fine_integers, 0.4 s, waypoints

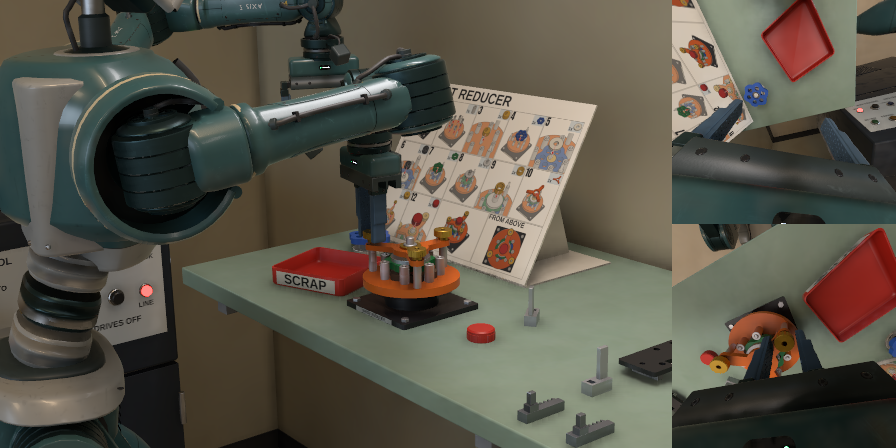R 421 93 112, 1 0 -100, -5 100 0, 32. L 439 319 223, 0 0 -100, -97 26 0, 110. Base. Camera -191 -1375 554, 34 90 -26, 93 -36 -4
42092,9263,11165,-803,31330,37,3236,43926,31905,22336,-19108,24910,-40,11000,0,0,0

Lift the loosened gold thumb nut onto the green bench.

42069,9291,11192,14058,28062,142,3235,43920,31903,22322,-19106,24911,-41,11000,-19,-8,0
